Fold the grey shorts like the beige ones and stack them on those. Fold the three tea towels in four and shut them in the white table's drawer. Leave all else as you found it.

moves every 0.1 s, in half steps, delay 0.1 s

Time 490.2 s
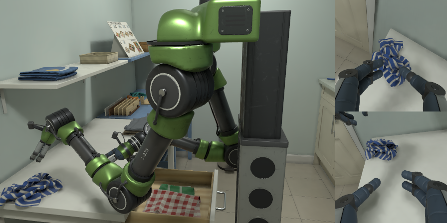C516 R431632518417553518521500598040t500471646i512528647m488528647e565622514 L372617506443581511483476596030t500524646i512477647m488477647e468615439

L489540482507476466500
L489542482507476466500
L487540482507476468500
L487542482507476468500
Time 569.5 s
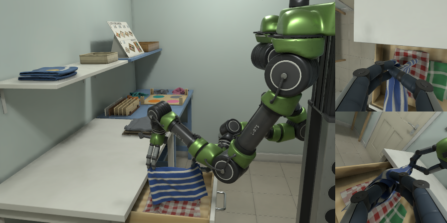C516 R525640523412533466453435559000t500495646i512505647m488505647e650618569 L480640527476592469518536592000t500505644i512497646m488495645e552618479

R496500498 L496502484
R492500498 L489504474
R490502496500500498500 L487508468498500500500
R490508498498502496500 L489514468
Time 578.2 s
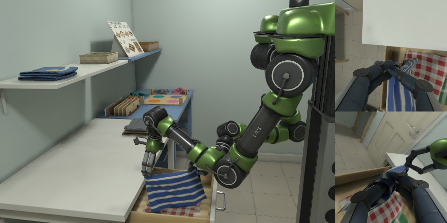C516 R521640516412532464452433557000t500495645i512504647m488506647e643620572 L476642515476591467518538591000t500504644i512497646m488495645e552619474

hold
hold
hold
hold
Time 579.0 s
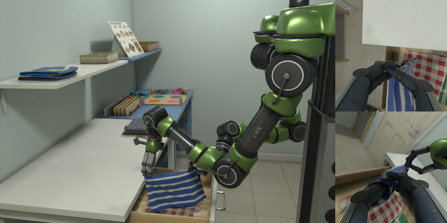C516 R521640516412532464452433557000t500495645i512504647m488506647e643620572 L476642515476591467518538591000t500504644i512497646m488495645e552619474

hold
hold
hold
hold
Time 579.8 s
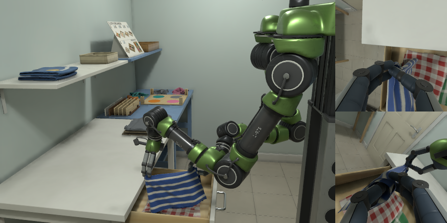C516 R521641516413533464452434557000t500495645i512504647m488506647e643620572 L476644515476591467518538591000t500504644i512497646m488495645e553620474

R502528504496504494500 L504532504
R502528506496506494500 L504534508500500500500
R502528508496508492500 L504532514498500500500
R504526512498508492500 L504530516
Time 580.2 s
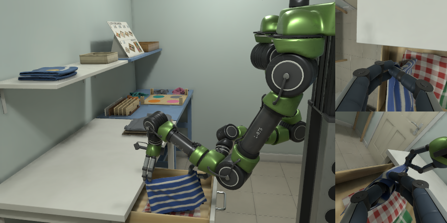C516 R521646517413535466451437560000t500495645i512504647m488506647e644620572 L476649516476591467517538591000t500504644i512497646m488495645e554620473

R506520516498508492500 L507526522496500502500
R507514520496510492500 L507518528498502504500
R509510522496510492500 L509512534498502504500
R509508524496510490500 L509508534498502504500
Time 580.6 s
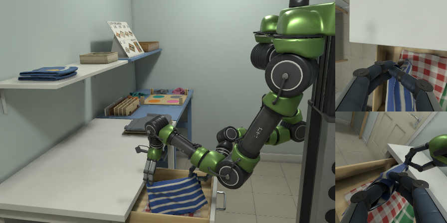C516 R522649520413538470451440564000t500495645i512504647m488505647e645620571 L477654521475590465517539590000t500504644i512497646m488495645e555620475

R509506526496512490500 L509506536
R509504524494512490500 L509502536498502504500
R509504524492514492500 L509500536
R509502524492514492500 L509498536
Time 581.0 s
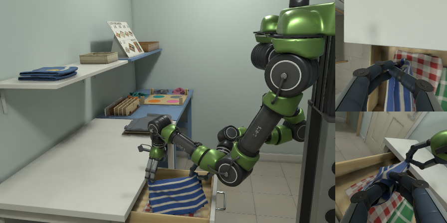C516 R523651524413543474452445569000t500495645i512504647m488505647e648619569 L478655527473589464517541590000t500505644i512497646m488495645e555619478

R509504526492516490500 L509498536498500502500
R509504526494516490500 L509498536
R507506526494518488500 L509500536500502502500
R507506526494518488500i500479488 L509502536
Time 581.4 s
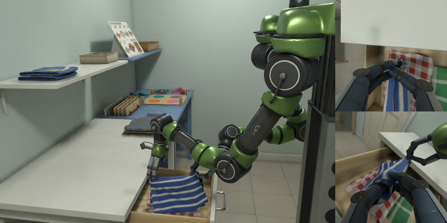C516 R524652529414546480456451575000t500495645i512504647m488505647e650618567 L479655533472589463517542589000t500505644i512497646m488495645e554618481

R509508526492518486500 L509502536502502504500
R509508524492518488500 L509500534
R509512524492520488500 L509502534500500504500
R507514524492520488500 L509506534
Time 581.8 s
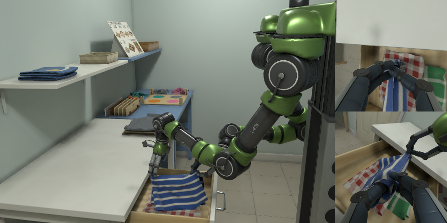C516 R525653533416552487461458582000t500495645i512504647m488505646e651617565 L481655539471589464517542589000t500505644i512497646m488495645e554617484

R507516524492522488500 L509508534498500502500
R507516524492520490500 L507510534498502502500
R507514518494518492500 L507508530
R506512514494514494500 L507506522
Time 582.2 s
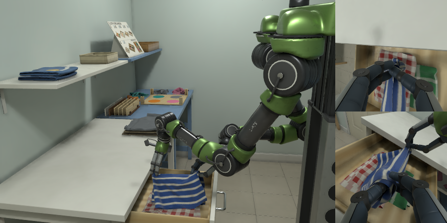C516 R526656538418557494469464588000t500495645i512505647m488505646e653616564 L482657545469588463517543589000t500505644i512497646m488495645e553615488

R504506508 L504502512500500502500
R502502504498504498500
hold
R502498498
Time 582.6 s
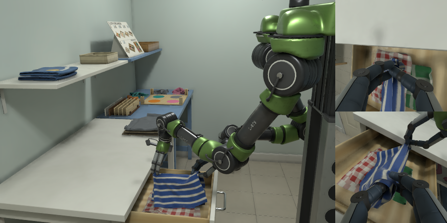C516 R526658540419558497473467590000t500495645i512505647m488505646e653616563 L482657548469587463517543589000t500505644i512497646m488495645e553614489

hold
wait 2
R502502502498504498500 L502502504
R502508506498508494500 L504506510502502502500
R504514510494512492500 L507510518
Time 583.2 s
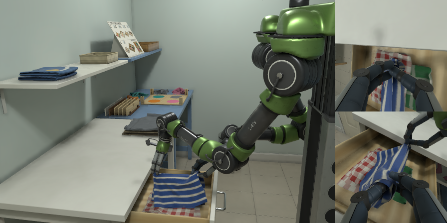C516 R527658540420559498474468591000t500495645i512505647m488505646e653616563 L482658548468587463517543589000t500505644i512497646m488495645e553614489

R504516514492516490500 L507514524504502504500
R507520518492518488500 L507516528504502504500
R505520518492520486500 L507518530504502504500
R505522518492520488500 L507518528504502502500
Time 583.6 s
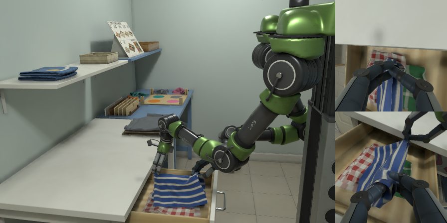C516 R527662543424565503481474595000t500495645i512505647m488505646e653616562 L483661553466588465517542589000t500505644i512497646m488495645e554614490

R504522516490520490500 L507520526506502502500
R504524516490520490500 L507522524508502502500
R506524514490520490500 L507524524508502502500
R504524514492520492500 L507524524508502502500
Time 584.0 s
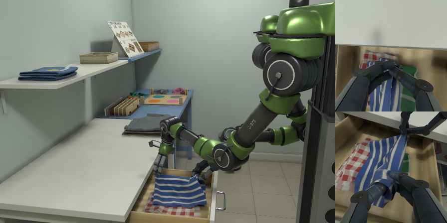C516 R528666546428569507491480598000t500495645i512505647m488505646e652617561 L484665558465588469518539590000t500505644i512497646m488495645e554613492

R504524514492520492500 L507524524508500500500
R504524516492520492500 L507524524508500500500
R504524516492520492500 L505526524508500500500
R504524514494518492500 L505526522508502502500
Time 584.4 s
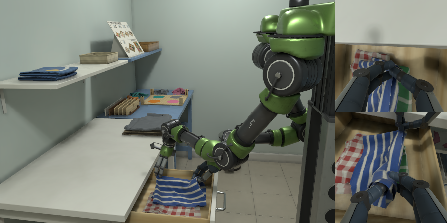C516 R528670549433573512502485599000t500495645i512505647m488505646e652617560 L485669562465590472518535592000t500505644i512497646m488495645e554613493

R504522512494518492500 L505526522508502502500
R504524512494518492500 L505526520508500502500
R504524514494516492500 L505528520508500502500
R504524516494516492500 L505528520508500502500
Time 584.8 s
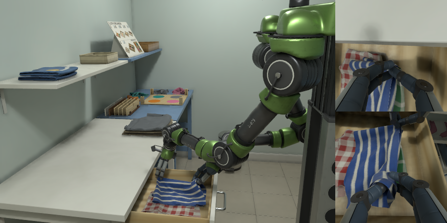C516 R528675552437576516512489599000t500495645i512505647m488505646e651617560 L486674566465591476518531593000t500504644i512497646m488495645e554612494

R506522516494514492500 L507528520510502502500
R506518514496512494500 L504522516510502502500
R504514510498510496500 L504518512
R504508506 L502510506504500502500
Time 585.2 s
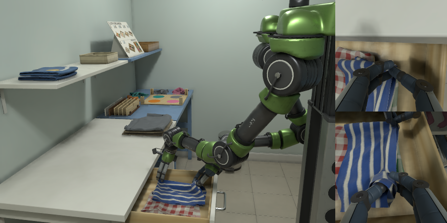C516 R529678555441579518519491598000t500495645i512505647m488505646e650618558 L487678569464591481518527595000t500504644i512497646m488495645e555612494

L500504502502500502500
L500500500
R504500498500500500500
hold
hold
